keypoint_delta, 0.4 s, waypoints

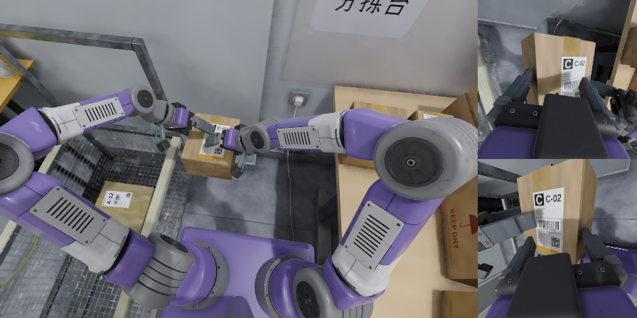R -46 640 364, -51 80 32, 85 53 2, 94. L -128 640 423, 54 83 17, 83 -48 -28, 94. Camera 1430, 0 89 45, 100 0 0

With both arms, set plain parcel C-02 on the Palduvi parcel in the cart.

R460502494496495500494499504 L467504493504495497506499497
